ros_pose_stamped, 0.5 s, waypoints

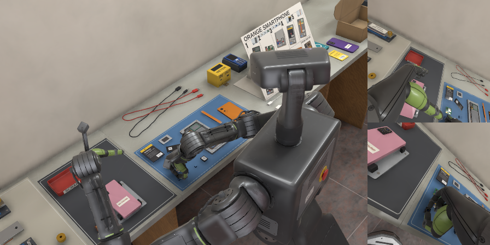R 416 3 16, -14 3 -99, 97 -18 -14, 3, tips 18 33 107, 18 59 109, 7 43 68, -10 40 61, -21 40 55. L 541 193 228, 3 -83 -56, -88 -29 38, 96, tips 15 12 123, 21 -106 124, 4 -106 125, -13 -107 122, -28 -104 102. Base. Camera -269 730 1148, 49 -57 -66, -80 -60 -8
right_pose: {position: {x: 0.4159, y: 0.0030, z: 0.0158}, orientation: {x: -0.766, y: -0.639, z: 0.045, w: 0.055}}
right_gripper: {position: 0.0031}
right_thumb: {thumb_x: 0.0175, thumb_y: 0.0329, thumb_z: 0.1067}
right_index: {index_x: 0.0184, index_y: 0.0585, index_z: 0.1085}
right_middle: {middle_x: 0.0066, middle_y: 0.0434, middle_z: 0.0681}
right_ring: {ring_x: -0.0095, ring_y: 0.0400, ring_z: 0.0605}
right_little: {little_x: -0.0210, little_y: 0.0402, little_z: 0.0546}
left_pose: {position: {x: 0.5412, y: 0.1927, z: 0.2284}, orientation: {x: 0.764, y: -0.444, z: 0.250, w: 0.395}}
left_gripper: {position: 0.0960}
left_thumb: {thumb_x: 0.0150, thumb_y: 0.0120, thumb_z: 0.1231}
left_index: {index_x: 0.0211, index_y: -0.1057, index_z: 0.1242}
left_middle: {middle_x: 0.0040, middle_y: -0.1062, middle_z: 0.1253}
left_ring: {ring_x: -0.0126, ring_y: -0.1069, ring_z: 0.1215}
left_little: {little_x: -0.0282, little_y: -0.1044, little_z: 0.1022}
base: {forward: 0.0000, left: 0.0000, turn_left: 0.000}

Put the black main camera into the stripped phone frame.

right_pose: {position: {x: 0.4159, y: 0.0037, z: 0.0228}, orientation: {x: -0.763, y: -0.643, z: 0.045, w: 0.054}}
right_gripper: {position: 0.0000}
right_thumb: {thumb_x: 0.0176, thumb_y: 0.0373, thumb_z: 0.1046}
right_index: {index_x: 0.0192, index_y: 0.0535, index_z: 0.1062}
right_middle: {middle_x: 0.0067, middle_y: 0.0445, middle_z: 0.0648}
right_ring: {ring_x: -0.0105, ring_y: 0.0416, ring_z: 0.0578}
right_little: {little_x: -0.0211, little_y: 0.0411, little_z: 0.0521}
left_pose: {position: {x: 0.5411, y: 0.1917, z: 0.2286}, orientation: {x: 0.764, y: -0.444, z: 0.250, w: 0.395}}
base: {forward: -0.0001, left: -0.0001, turn_left: 0.000}
